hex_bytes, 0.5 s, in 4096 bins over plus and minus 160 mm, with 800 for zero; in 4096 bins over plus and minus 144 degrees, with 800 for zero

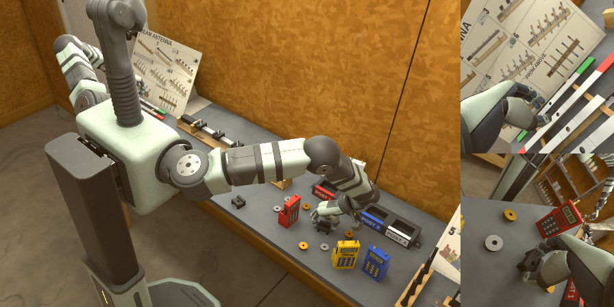R 280 1014 830, 1 100 1, -91 0 41, 33, tips 13 16 105, 20 62 105, 5 62 105, -8 34 55. L -426 954 1535, -1 100 0, -69 -1 -73, 20, tips 13 -23 105, 20 -56 105, 5 -56 105, -8 -33 56. Base. Camera 1031, -1 65 76, 100 2 0

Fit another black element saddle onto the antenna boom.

7E082072E7FD7FB80ECE280889A7C97F27817E97F57957D78008017D1800800800800800800C01800800800800800800800800800800800800800800800
